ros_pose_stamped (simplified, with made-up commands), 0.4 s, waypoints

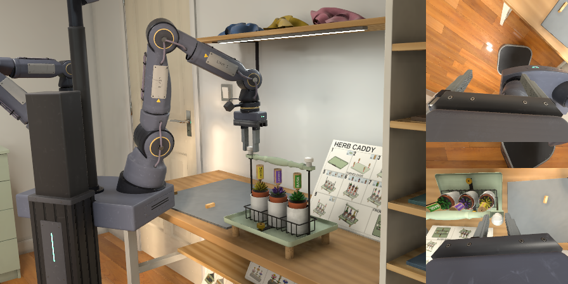R 197 -488 283, 0 0 -100, 43 90 0, 35. L 221 269 338, 0 0 -100, 0 -100 0, 110. Base. Camera -1239 -980 564, 90 39 -17, 39 -92 -4
right_pose: {position: {x: 0.1972, y: -0.4883, z: 0.2826}, orientation: {x: -0.220, y: -0.975, z: 0.001, w: 0.001}}
right_gripper: {position: 0.0352}
left_pose: {position: {x: 0.2209, y: 0.2692, z: 0.3381}, orientation: {x: -1.000, y: 0.000, z: 0.001, w: 0.001}}
left_gripper: {position: 0.1100}
base: {forward: 0.0000, left: 0.0000, turn_left: 0.000}

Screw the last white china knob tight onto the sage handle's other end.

right_pose: {position: {x: 0.1977, y: -0.4880, z: 0.2834}, orientation: {x: 0.222, y: -0.975, z: 0.001, w: 0.002}}
left_pose: {position: {x: 0.2214, y: 0.2698, z: 0.3379}, orientation: {x: -1.000, y: 0.000, z: 0.001, w: 0.001}}
base: {forward: 0.0001, left: 0.0000, turn_left: 0.000}
